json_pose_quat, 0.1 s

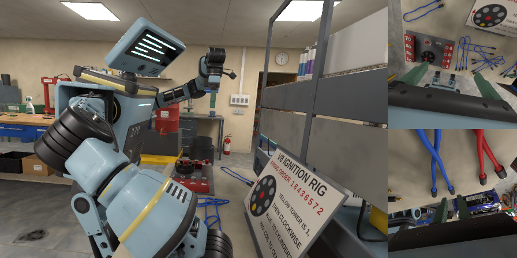R 295 -575 47, -69 6 -72, -9 -100 0, 23. L 433 -1 430, 0 0 -100, 0 -100 0, 110. Base. Camera 417 -860 455, -7 98 -16, 100 8 5
{"right": {"position": [0.295, -0.575, 0.047], "rotation": [0.018, -0.926, 0.040, 0.375], "gripper": 0.023}, "left": {"position": [0.433, -0.001, 0.430], "rotation": [0.002, -1.000, -0.001, 0.001], "gripper": 0.110}, "base": [0.000, 0.000, 0.000]}

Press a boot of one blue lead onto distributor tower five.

{"right": {"position": [0.294, -0.575, 0.047], "rotation": [0.018, -0.926, 0.041, 0.374]}, "left": {"position": [0.432, -0.001, 0.430]}}
